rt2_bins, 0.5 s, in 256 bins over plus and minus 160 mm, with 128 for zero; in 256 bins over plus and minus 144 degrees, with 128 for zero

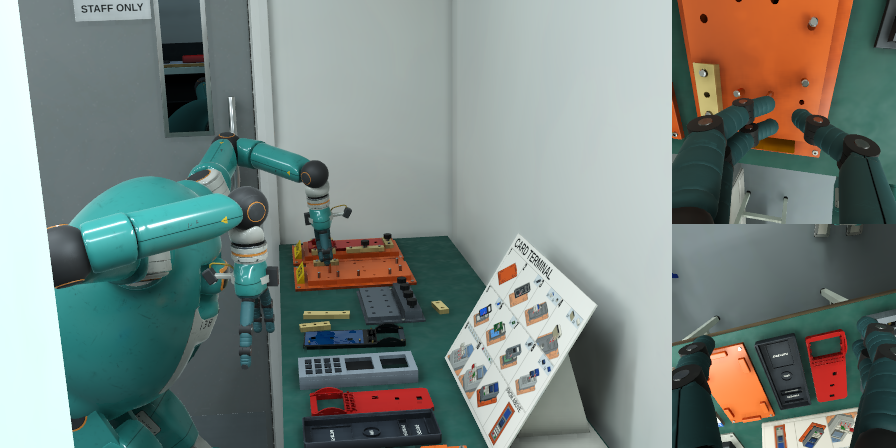R 326 -368 171, 0 1 -100, 0 100 1, 126, tips 0 -75 146, 12 74 147, -12 74 147. L 338 441 73, 7 13 -99, 21 -97 -11, 13, tips 0 16 145, 12 -16 147, -12 -12 146. Base. Camera 640 -1674 720, -12 96 -25, 99 12 -4

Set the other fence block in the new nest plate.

0 128 128 128 128 128 128 0 128 128 128 128 128 128 128 128 128 130 39 128 127 129 129 184 128 136 128 128 121 128 128 120 128 128 128 128
